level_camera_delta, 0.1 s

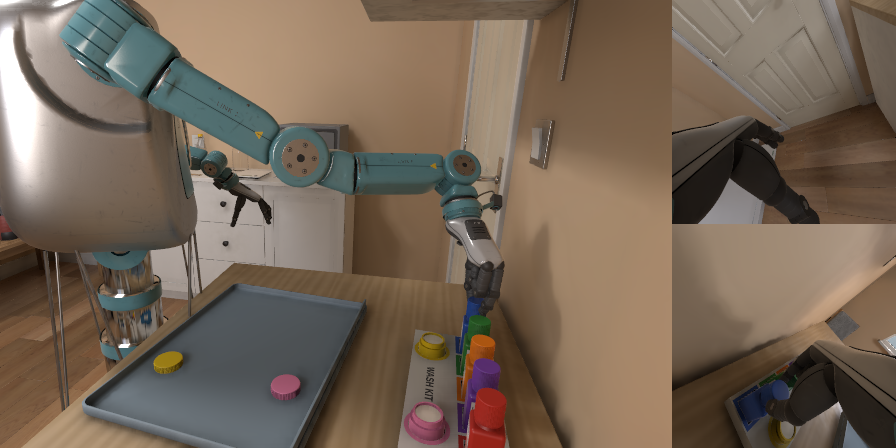R 241 303 592, 0 100 -1, 12 -1 -99, 14, tips 15 27 124, 16 66 125, 6 44 63. L -276 376 1274, 0 100 0, -93 0 -38, 96, tips 15 12 123, 21 -106 124, 4 -106 125. Base. Camera 419, 1 28 96, 100 -2 0

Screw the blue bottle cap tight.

R500500500500494500486t500502500i500499500m500500500 L500500500 B500500500
